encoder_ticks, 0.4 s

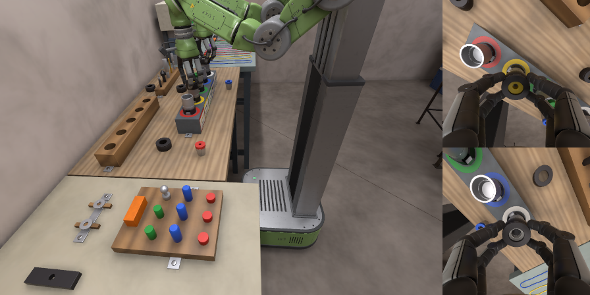R joints -3 -37 67 85 115 153 154, 388 -182 996, 0 0 -100, 82 -58 0, 36, tips 19 -26 146, 18 26 146, -18 25 146, -18 -24 146. L joints -20 -31 66 79 64 -153 -153, 394 81 995, 0 0 -100, 54 -84 0, 35, tips 19 24 146, 18 -26 147, -18 -26 147, -18 24 147. Torso joints 828. Base. Camera 191 821 1304, 12 -76 -64, -99 -10 -7
2013,1632,2805,3015,3357,3794,3796,36,19,-26,146,18,26,146,-18,25,146,-18,-24,146,1816,1700,2798,2949,2778,308,310,35,19,24,146,18,-26,147,-18,-26,147,-18,24,147,828,0,0,2048

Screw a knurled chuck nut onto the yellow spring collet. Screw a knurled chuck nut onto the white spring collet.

2012,1591,2876,2963,3403,3740,3471,41,19,-28,146,18,29,146,-18,26,146,-18,-26,146,1815,1653,2881,2887,2722,375,621,42,19,29,145,18,-29,147,-18,-30,146,-18,28,146,828,0,0,2048
